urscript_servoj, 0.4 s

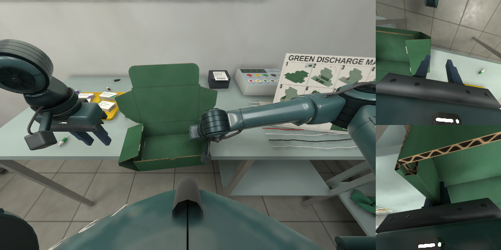R joints 87 29 -102 121 -130 79 -88, 441 -56 31, 50 6 -86, -11 99 0, 9. L joints 132 68 -119 135 103 -84 63, 330 249 150, 10 -1 -100, 1 100 -1, 40. Torso joints 359. Base. Head 0 46. Camera 110 0 438, 70 0 -72, 0 -100 0
servoj([1.5244, 0.5070, -1.7852, 2.1071, -2.2709, 1.3836, -1.5362]) # right
rq_move(233) # right
servoj([2.3017, 1.1785, -2.0744, 2.3573, 1.7993, -1.4678, 1.1033]) # left
rq_move(163) # left
set_torso([0.359])
set_base([0.000, 0.000, 0.0000])
set_head([-0.0014, 0.8010])

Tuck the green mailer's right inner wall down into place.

servoj([1.5340, 0.5500, -1.7835, 2.0568, -2.2511, 1.3515, -1.5898]) # right
rq_move(237) # right
servoj([2.2977, 1.1800, -2.0736, 2.3541, 1.7959, -1.4588, 1.1046]) # left
set_base([0.000, 0.000, 0.0005])
